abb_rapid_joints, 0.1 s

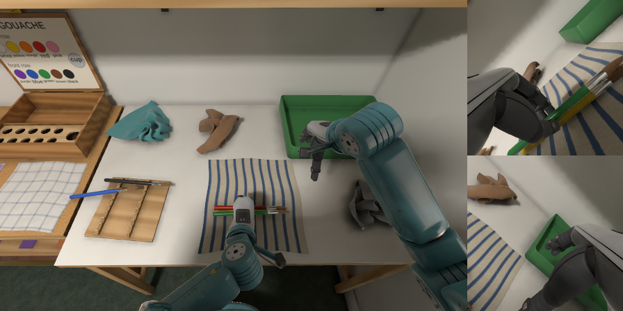R joints 27 23 -25 122 14 -98 33, 467 -189 211, 0 0 -100, 100 0 0, 96, tips 15 -12 123, 21 106 124, 4 106 125. L joints 4 -1 -54 91 -54 -61 68, 395 -31 38, 38 0 -93, -93 -1 -38, 7, tips 15 -35 124, 21 -57 125, 4 -57 125. Torso joints 381. Base. Head 0 52. Camera 120 0 651, 62 0 -78, 0 -100 0
T_ROB_R: MoveAbsJ [27.0,23.5,-24.8,122.0,14.5,-98.4,32.8], vmax, fine, tool0;
T_ROB_R: g_MoveTo 96.0;
T_ROB_R: Set_thumb [15.0,-12.0,123.1];
T_ROB_R: Set_index [21.2,105.6,124.3];
T_ROB_R: Set_middle [4.0,106.3,125.3];
T_ROB_L: MoveAbsJ [4.1,-1.3,-54.3,90.7,-53.9,-61.3,68.4], vmax, fine, tool0;
T_ROB_L: g_MoveTo 6.7;
T_ROB_L: Set_thumb [15.4,-34.9,123.9];
T_ROB_L: Set_index [20.8,-56.5,125.2];
T_ROB_L: Set_middle [4.3,-56.6,125.0];
Set_torso [381.4];
Set_base [0.0,0.0,0.0];
Set_head [0.0,51.6];

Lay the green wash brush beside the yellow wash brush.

T_ROB_L: MoveAbsJ [4.2,-1.7,-54.4,88.6,-54.6,-60.3,70.0], vmax, fine, tool0;
T_ROB_L: g_MoveTo 0.0;
T_ROB_L: Set_thumb [15.4,-49.9,118.9];
T_ROB_L: Set_index [20.2,-46.8,121.3];
T_ROB_L: Set_middle [4.3,-52.7,123.0];
Set_base [0.0,-0.1,0.0];
